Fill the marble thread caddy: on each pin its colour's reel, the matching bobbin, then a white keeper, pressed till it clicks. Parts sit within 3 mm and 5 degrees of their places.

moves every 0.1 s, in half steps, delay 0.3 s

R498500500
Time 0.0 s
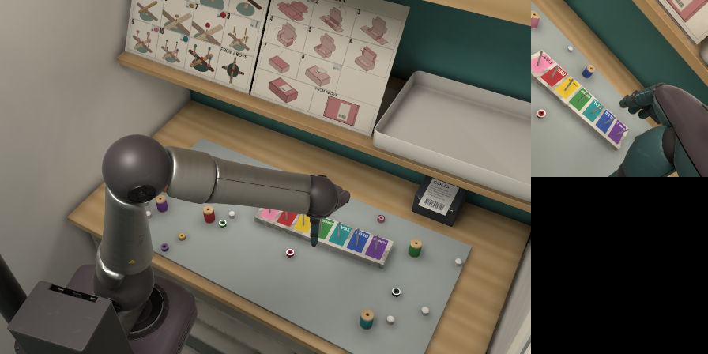C546 R520749452500600500531500595096t515488623i521606624m504606625r487607622l472604602e447649397

hold
Ri501500500r500489501l500498501
Ri502500500m501500500r500458494l502476507
Ri502500500m502500500r502437467l506446496
Rm502500500r503450448l507439468
Rr502478457l505462455
Rl501489465
Rl500501487
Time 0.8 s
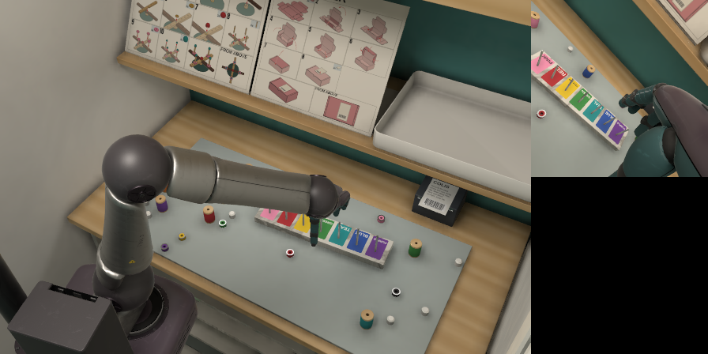C546 R520749452500600500531500595096t515488623i523605624m505606625r488561613l474576609e447649397

Rr500500498l501500496
Rr500500498l501500498 B499495500
Rr500500498 B496482500
Rr500500498 B492467500
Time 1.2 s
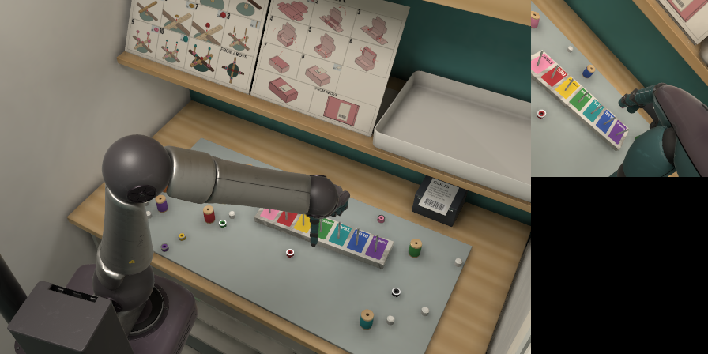C546 R520749452500600500531500595096t515488623i523606624m506606625r490540570l478538563e447649397

Rl500501499 B490459500
B490462500
Rr500501499l500501499 B494476500
hold
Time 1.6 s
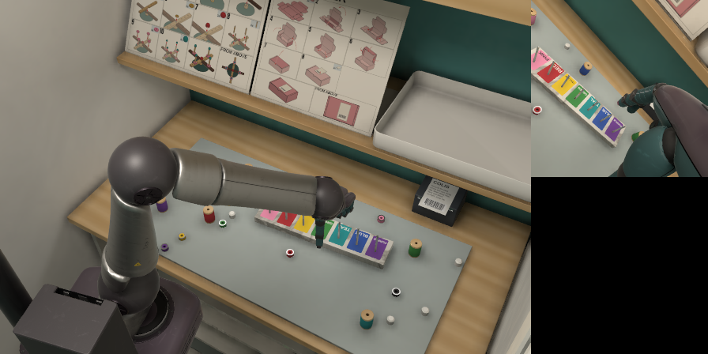C546 R525749449500600500531500595096t515488623i523606624m506606625r490539568l479538561e453649393

hold
hold
R502500499
hold
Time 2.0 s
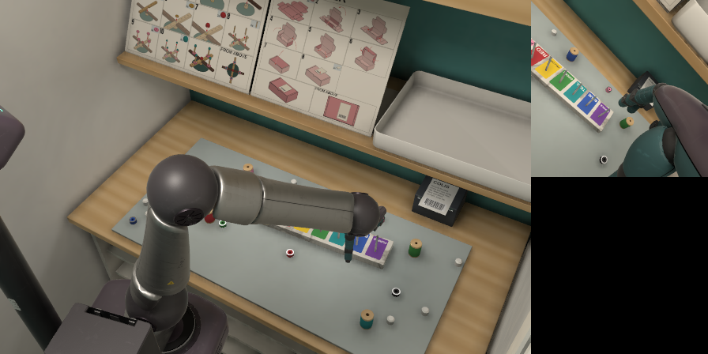C546 R537749441499600500531500595096t515488623i523606624m506606625r490540567l479539560e462649387

hold
hold
hold
hold
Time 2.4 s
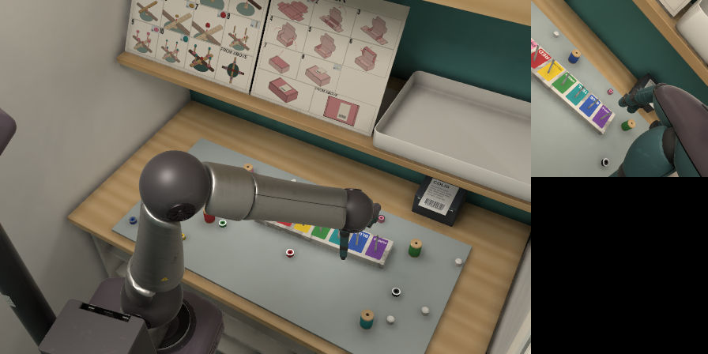C546 R535749443500600500531500595096t515488623i523606624m506606625r490540566l479539560e462649388

R501496494500504500500
R509490482498512501500
R518478461496526501500e473492518
R527462441496538501500e456488526
R533446428498548500500e443484531
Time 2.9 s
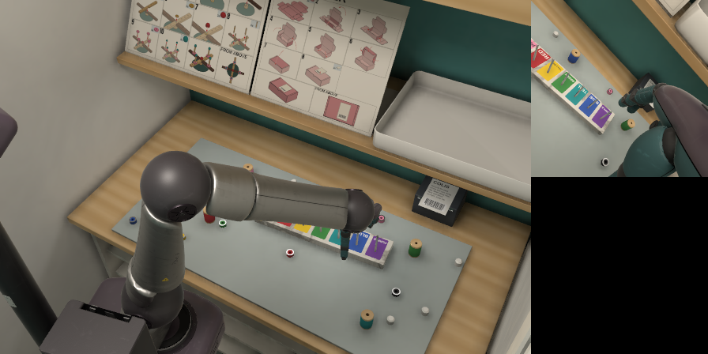C546 R536749442500600500531500595096t515488623i523606624m506606625r490540566l479539560e462649388

R532434422500554498500e439486530
R527432426502550499500e440488524
R519442441502540499500
R512460462502526499500
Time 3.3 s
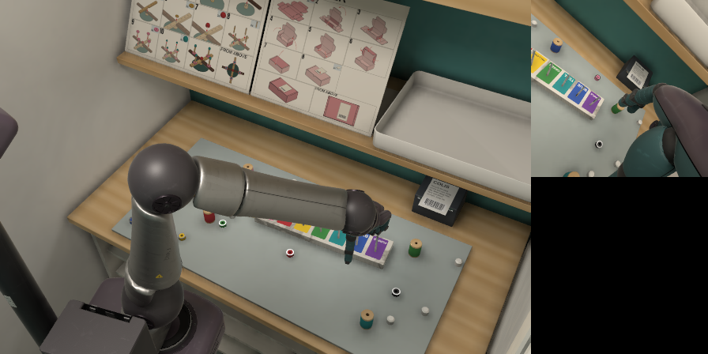C546 R540744435499600498548502588096t515488623i523606624m506606625r490540566l479539560e456648391

hold
hold
hold
hold
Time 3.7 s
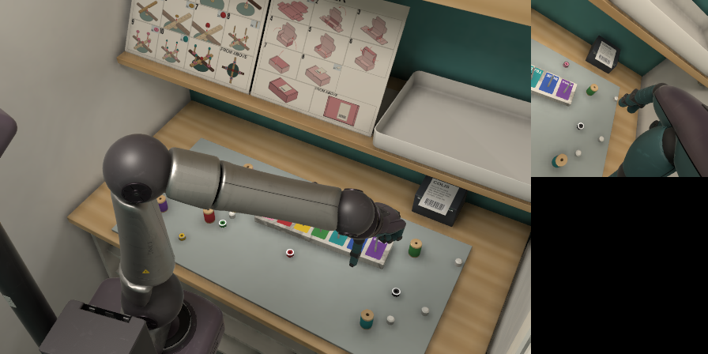C546 R543735425500600500568500574096t515488623i523606624m506606625r490540566l479539560e448646394

hold
R498504500
R500514500e500514502
R500526500e500528502
R500540498e500544502
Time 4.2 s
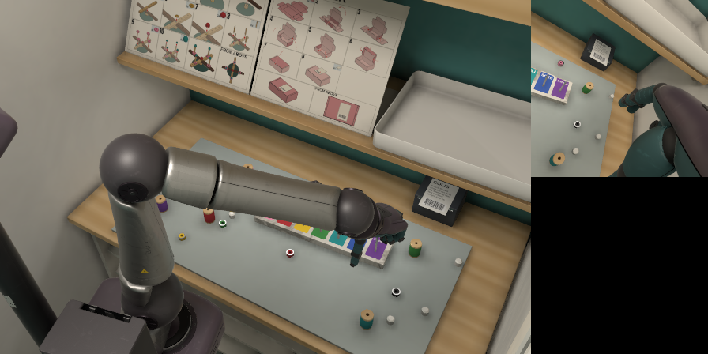C546 R544734424500600500569500572096t515488623i523606624m506606625r490540566l479539560e447646394

R498552500e500552500
R498564500e502556499
R498568500e504558499
R500564500e502558499
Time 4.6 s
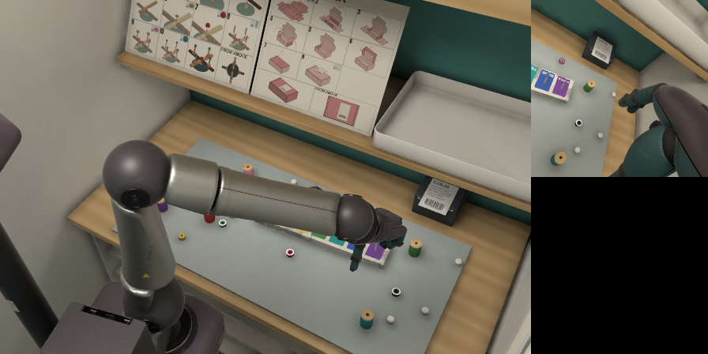C546 R544739424500600500569500572096t515488623i523606624m506606625r490540566l479539560e448650394

R500562500e502558500
R498560500e500558500
R498556500e498556501
R498554500e498556500
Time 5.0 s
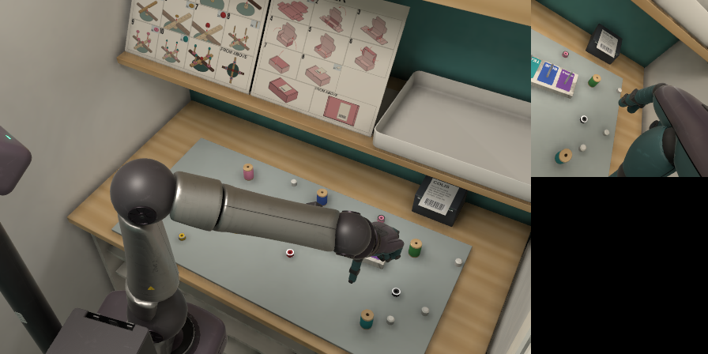C546 R544749424500600500569500572096t515488623i523606624m506606625r490540566l479539560e448659394

R500554500e500556500
R500554500e498556500
R500554500e500556500
R498554500e498556500
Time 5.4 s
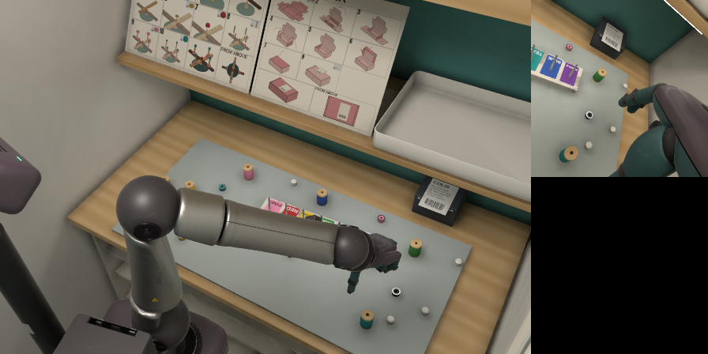C546 R544759424500600500569500572096t515488623i523606624m506606625r490540566l479539560e448668394

R499554498e498556500
R499556498e500556500
R500556498e500556500
R500556500e500556500
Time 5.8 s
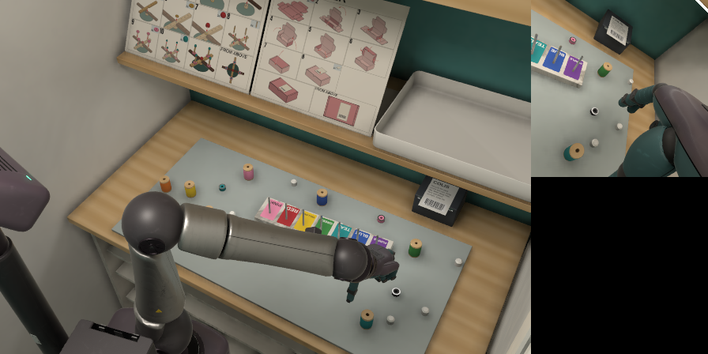C546 R544768424500600500569500572096t515488623i523606624m506606625r490540566l479539560e448677394

R500556500e500556500
R498554500e500556500
R498550500e498554501
R498540500e494554500
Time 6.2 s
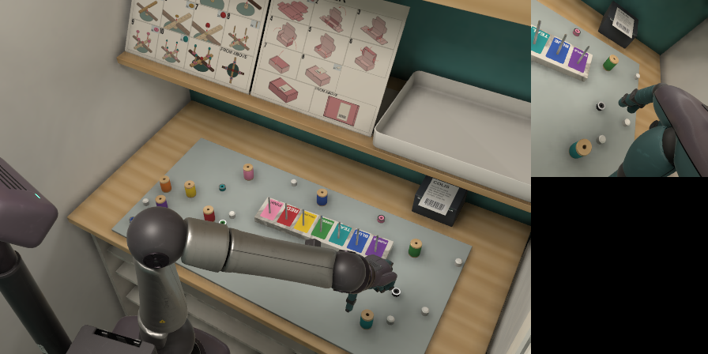C546 R544777424500600500569500572096t515488623i523606624m506606625r490540566l479539560e448686394

R500528500e494540500
hold
hold
hold
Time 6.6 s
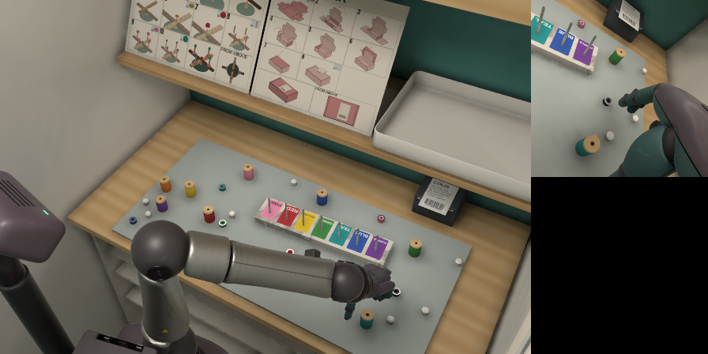C546 R544785424500600500569500572096t515488623i523606624m506606625r490540566l479539560e448695394

hold
R503520503t500508501i500489501m500492500
R509540506500498500500t500512501i500485501m500488500
R514564510500496500500t500513501i501487500m500488500
R517576513t500512500i501489500m500488500
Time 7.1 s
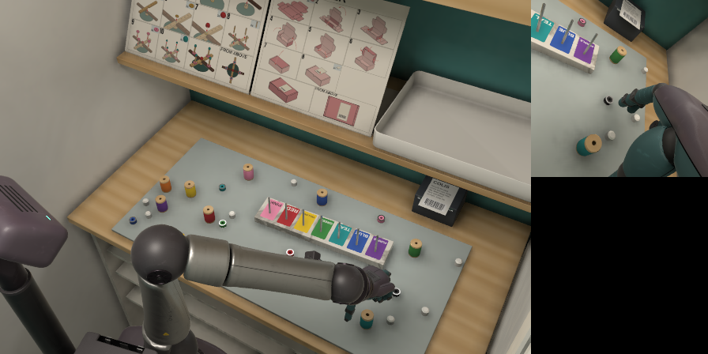C546 R544786424500600500569500572096t515488623i523605624m506606625r490540566l479539560e447698394

R518570511500496500500t500513500i500489500m500488500
R514556510t500511500i500495500m500488500
R509534506500498498500t500505500i500496500m500495500
Rt500501500i500499500m500499500
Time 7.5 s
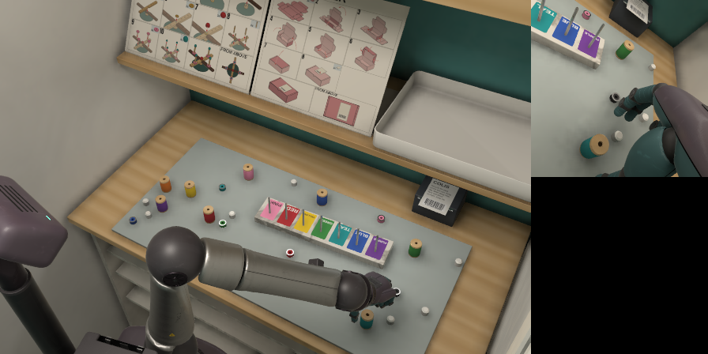C546 R546796425500600500568500573069t515504624i524586625m506590625r490540566l479539560e454699394

Rt500506500i500495500m500498500r500500499l500500499
Rt500501500i500499500m500498500
Rt500506500i500497500m500496500
Rt500498500i500501500m500499500
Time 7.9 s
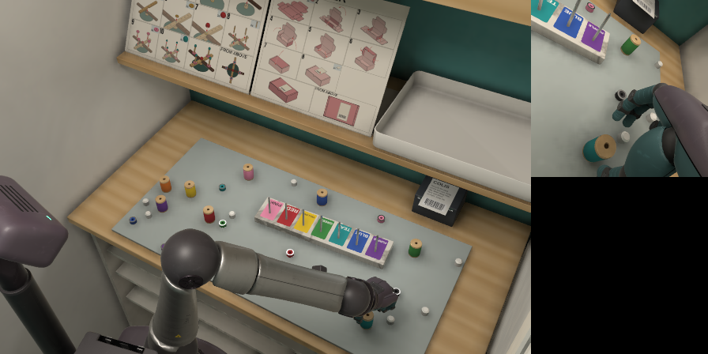C546 R548801427500600500567500574055t515512624i524581625m506582625r490540566l479539560e460701393

hold
Rm500501500
Rt500499500
R496500499
hold
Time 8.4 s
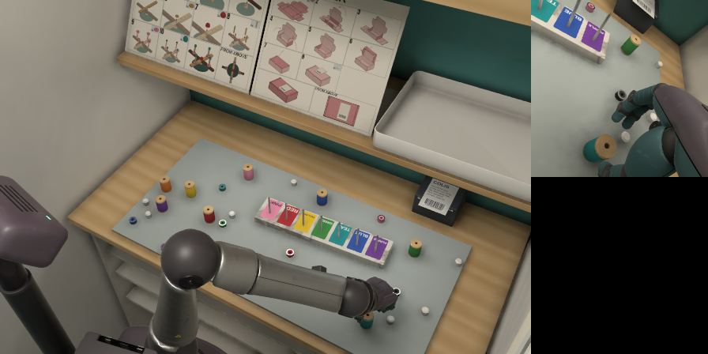C546 R548801427500600500567500574050t515514624i524579625m506579625r490540566l478539559e460701393

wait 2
R500516498t500506500i500494500m500494500
R500532498t500512500i500488500m500488500
R500538498t500512500i500488500m500488500
R500532500t500511500
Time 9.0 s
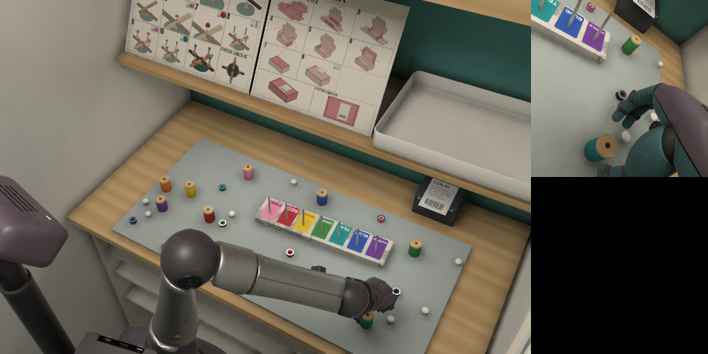C546 R547802426500600500567500574052t515513624i524580625m506580625r490540566l478539559e459700393

Rt500504500i500494500m500494500
R500508500500500500500t500501500
Rt500504499i499498500m500498499
R500500500t501511497i499497499m500497498r500500497l501500498
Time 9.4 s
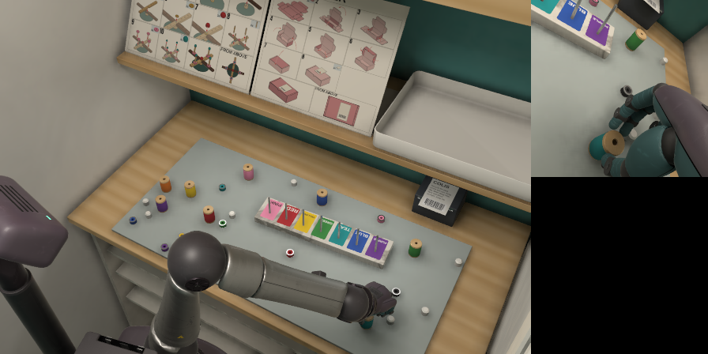C546 R548807426500600500567500574027t515526625i524567625m506568626r490540566l478539559e463701392

R498490510500498500500t501515496i499496498m500496498
R494478525t501513496i499494498m500495498r500500497l501501497
R489462551500494500500t501514497i499491498m500492498r500500497
R486452573500492500500l500500498
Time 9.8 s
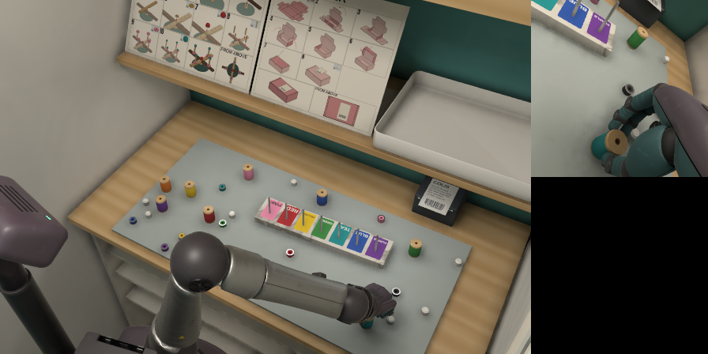C546 R548808426500600500567500574024t515527624i523566626m506566625r490540565l479539559e463702392

R482444594500490500500m500492497r500500497l500500498
R479438606500490500500t501514496i499493498m500493497l500500498
R477436616500488500500t501512497i499494499m500494498r500501497l500501498
R476436618500488500500t501511497i499495498m500495498l500501498
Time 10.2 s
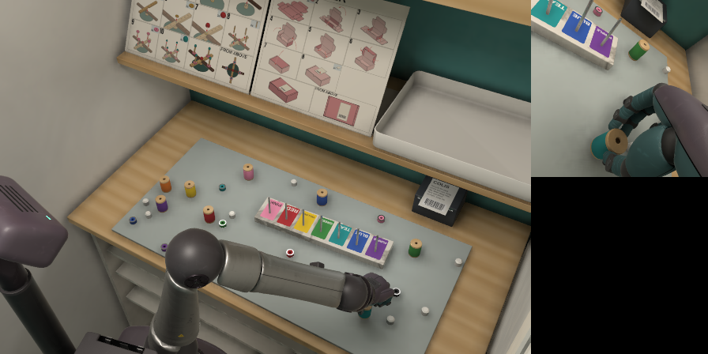C546 R547803433500600500565500576023t515528624i524565626m506565626r490540561l479540555e461701394

R476440620502488500500t501510497r500501498l500501498
R475442622502488500500t501509498i499496499r500501498l500501498
R475448624502488500500t501511497i499495499
R474456625500488500500t501514496i499493498m500494498r500501499
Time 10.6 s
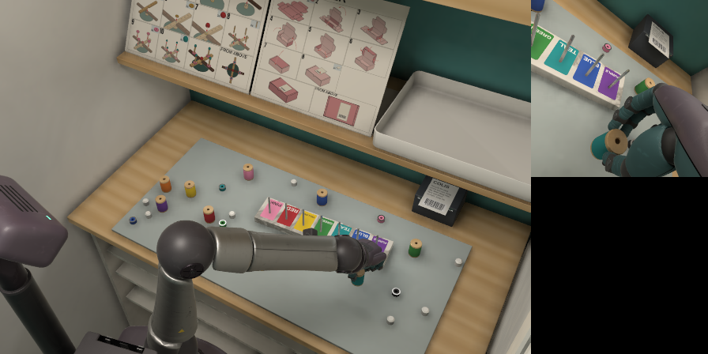C546 R543793451500600500560500580023t515527625i524565626m506565625r490541558l478541553e457700398

R476468618500490500500t501515496r499502499
R479478606500490500500m500493498
R483490584502492500500
R487498561
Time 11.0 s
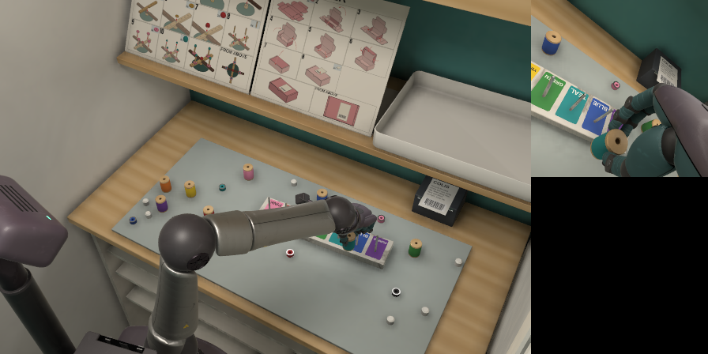C546 R539785471500600500554500584023t515527624i524565625m506565625r490542556l478542551e458700402

R491502535
R496500516500498498500
hold
hold
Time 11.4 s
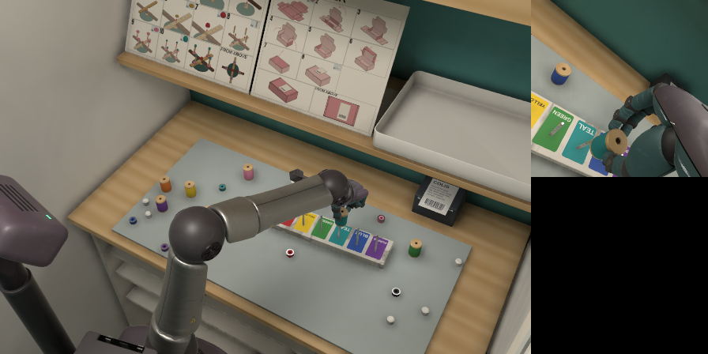C546 R536782486499600500550500586023t515527624i524565625m507565626r490543556l478542551e461702407

R499500498
hold
R499504498
R499510496501500496500
R499520496501500494500
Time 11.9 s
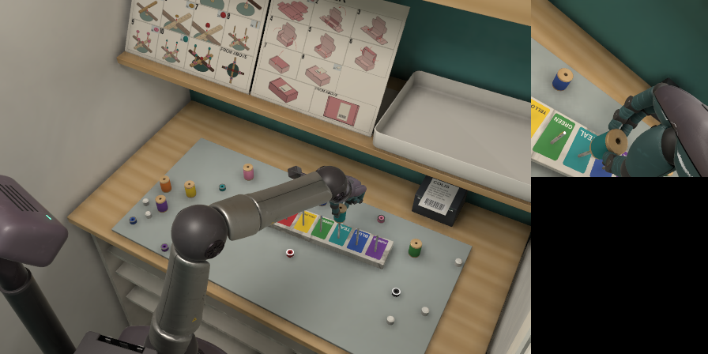C546 R536782489500600500550500587023t515527624i524565625m507565626r490543556l478542551e462702408

R499524496
R497538497
R499556498
R498570500
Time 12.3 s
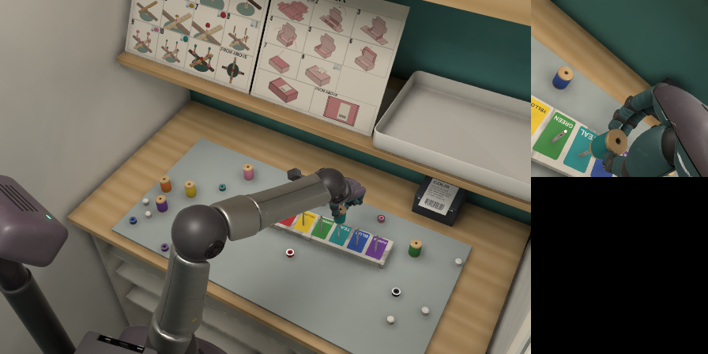C546 R536784488502600500550499587023t515527624i524565625m507565626r490543556l478542551e462702408

R499576498
R499568498
R499552498
R499532498
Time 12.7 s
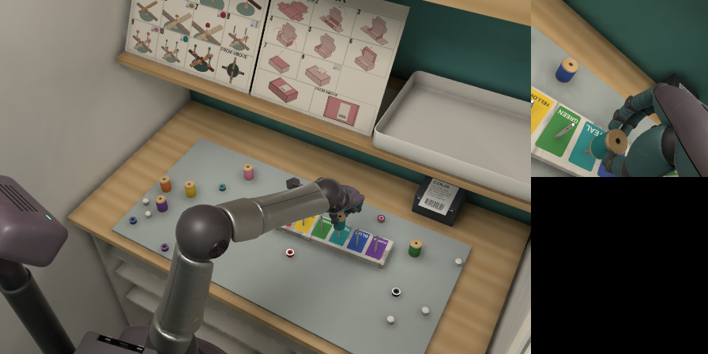C546 R536792488503600500550498587023t515527624i524565625m507565626r490543556l478542551e464703409

hold
hold
hold
Rt502511498i499495499m499494498
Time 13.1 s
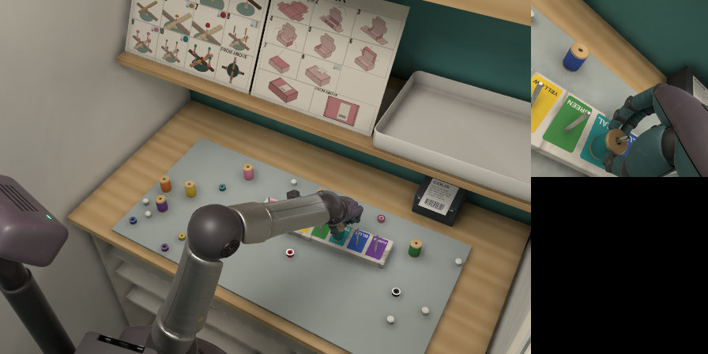C546 R536802488502600500549498587023t515527624i524565625m507565626r490543556l478542551e469705410

R499498498t501504499i500498499m500498499
R499488498t500499500i500501500m500501500
R499474498t500497500i500503500m501503500
R500450502t500495500i500505500m500505500
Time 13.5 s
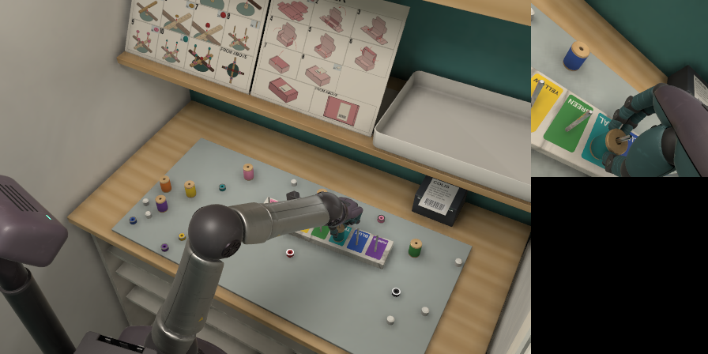C546 R536802488503600501550498587023t515527624i524565625m506565626r490543556l478542551e469705411

R498430508t500485500i500514500m500515500r500498504l500498504
R491424535t500489500i500512500m500513500r500499504l500499503
R483432566500500502500m500508500r500498507l501498506
R476462595r500500504l501500503
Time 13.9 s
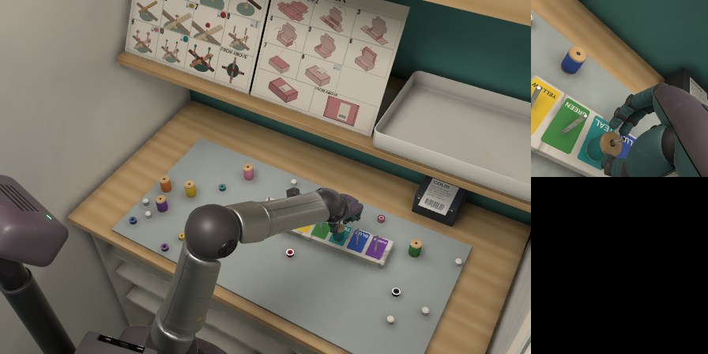C546 R536798488503600501549498587032t515523624i524570625m507570626r490543556l478542551e467704410

R472496610r500500504l500500503
R470528616500502502500r500500502l500500502
R473546615r500500502
R476554601500500502500
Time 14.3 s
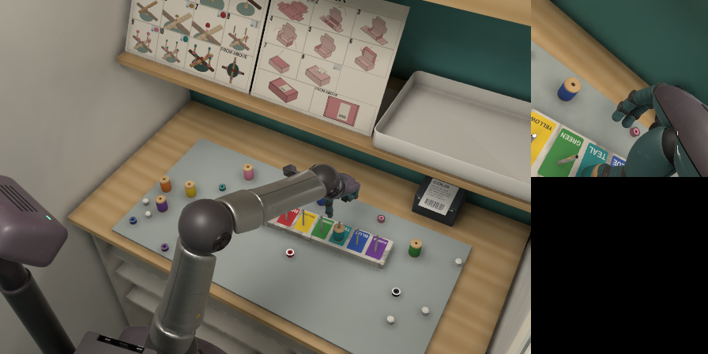C546 R533788499502600500550499587052t515513624i524580625m507581626r490541563l478540557e464704413

R478554587r500499501l501500501
R484546564r500499501
R488536547
R494522525r500500501l500499501
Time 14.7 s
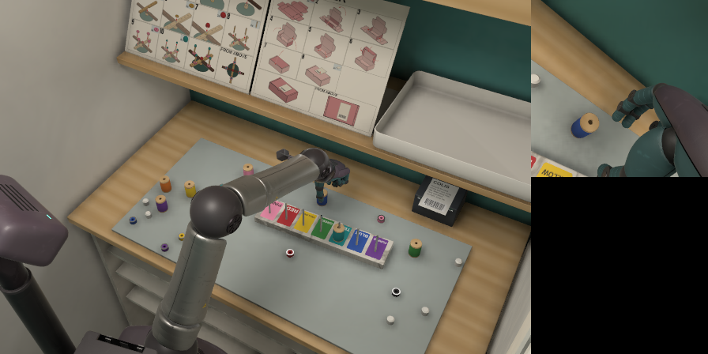C546 R529795517501600500550500587053t515513624i524580625m507581626r490541565l478540558e468709426

hold
hold
hold
R499500498
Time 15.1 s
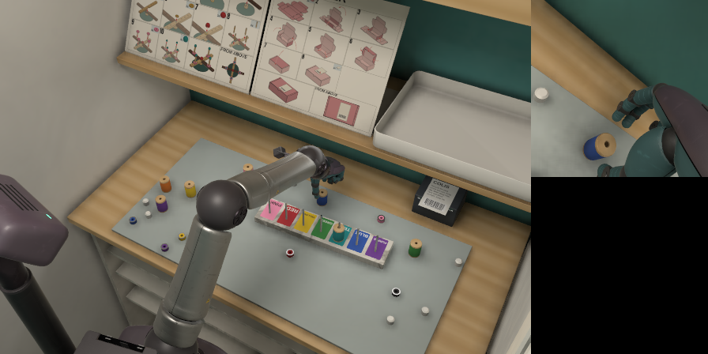C546 R527801525500600500550500587053t515513624i524580625m507581626r490540566l478539560e470713433

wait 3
R499498496
hold
hold
R500498498
hold
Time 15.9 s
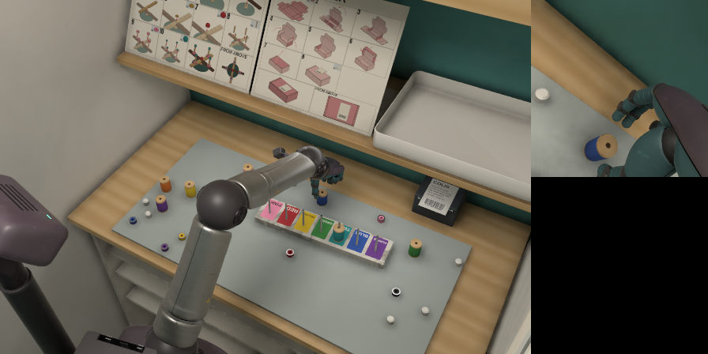C546 R527802525501600500550500587053t515513624i524580625m507581626r490540566l478539560e470713434

hold
R502518499t500512500i500488500m500487500
R502534500500502502500
R502540500t500511500i500488500m500487499
R502530500t500508500
R500516498502500500500t500503500i500495500m500496500
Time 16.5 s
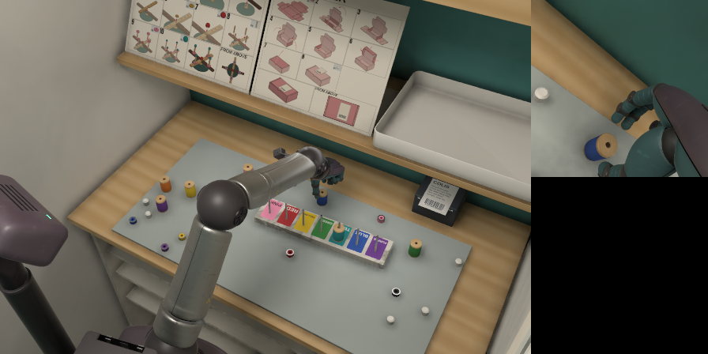C546 R528803525501600500550500587040t515519625i524574626m507574626r490540566l478539560e470714434

Rt500500499i500499500m500499500
Rt501506498i499497499m500496499r500500498l501501498
R501498496t501512497i499495499m499495498r500500497
R505486489t501514497i499494498m499494497l501500497
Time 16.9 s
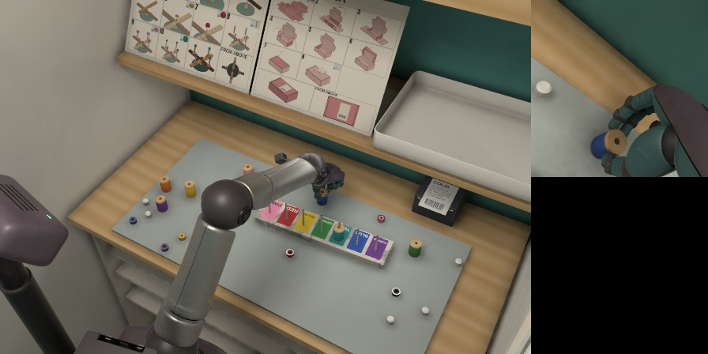C546 R528808525500600500550500586025t515525625i524566626m507566626r490540566l478539560e471715435

R510472478t501514497i499493498m500493497r500500497l501500497
R519454459i499492498r500500497
R525440442m500493498r500500497l501500498
R534428424r500500497l500500498
